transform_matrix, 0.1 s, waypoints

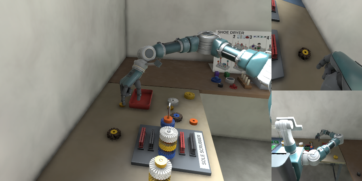R 619 -173 105, -6 10 -99, 72 69 3, 43, tips 15 7 124, 15 87 126, 6 43 74, -10 40 66, -21 39 60. Base. Camera 501 574 538, 12 -88 -45, -99 -14 1
matrix: -0.692 0.719 -0.063 0.619 0.712 0.695 0.104 -0.173 0.119 0.028 -0.993 0.105; gripper: 0.043; thumb: 0.015 0.007 0.124; index: 0.015 0.087 0.126; middle: 0.006 0.043 0.074; ring: -0.010 0.040 0.066; little: -0.021 0.039 0.060
base: 0.000 0.000 0.000

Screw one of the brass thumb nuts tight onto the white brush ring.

matrix: -0.813 0.582 -0.015 0.674 0.582 0.813 0.023 -0.251 0.025 0.010 -1.000 0.078; gripper: 0.044; thumb: 0.014 0.007 0.124; index: 0.015 0.087 0.125
